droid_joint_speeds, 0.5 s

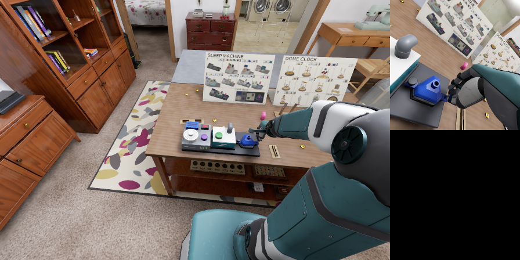R joints 12 3 135 5 0, 489 -77 80, 0 0 -100, 98 -22 0, 8, tips 15 35 124, 24 59 125, 6 58 125. Torso joints 485. Base. Head 7 50. Camera 17 182 653, 64 8 -76, 12 -99 0

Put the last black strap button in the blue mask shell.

[0.01, 0.08, 0.00, -0.04, 0.03, 1.00, 0.000, 0.000, 0.000, -0.001, -0.003, 0.001, 0.000, 0.002, 0.001, 0.000, 0.000, 0.000, 0.000, 0.00, 0.00]
